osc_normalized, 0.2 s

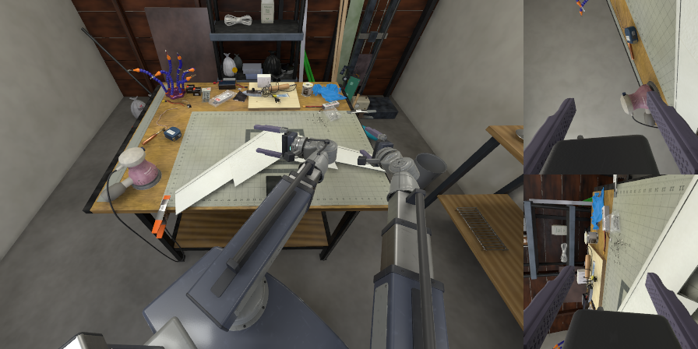R 729 200 177, 65 67 -36, -24 -26 -93, 80. L 419 464 218, -28 94 -18, -13 -23 -97, 80. Camera 15 54 719, 46 45 -77, 70 -71 0

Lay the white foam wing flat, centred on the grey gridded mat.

done
